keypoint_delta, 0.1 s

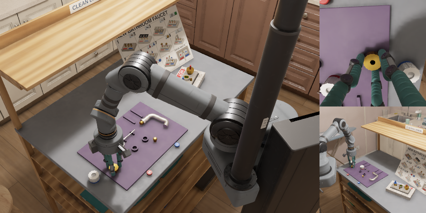R -174 1047 743, 0 100 0, 2 0 -100, 34. Base. Camera 1072, 0 70 72, 100 0 0

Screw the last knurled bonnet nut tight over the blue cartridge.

R500496500500499488500499512 B500500500
